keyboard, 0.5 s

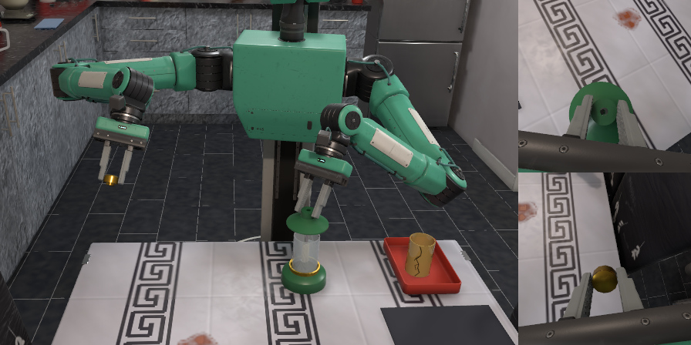R -304 543 1061, -16 79 -59, -97 -23 -5, 30. L 119 592 1023, -33 81 -48, -83 0 56, 31. Base. Camera 779, 1 44 90, 100 -2 0

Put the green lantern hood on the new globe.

R> x30 L> d1 f12 x10
